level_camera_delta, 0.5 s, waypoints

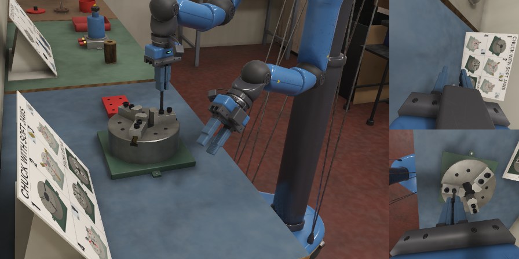R -65 469 1094, 0 100 0, -75 0 -66, 7. L 65 520 857, -52 64 -56, -67 -72 -20, 30. Base. Camera 685, 3 49 87, 100 -6 0

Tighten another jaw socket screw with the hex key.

R500496500499406500493 L500500500 B500500500
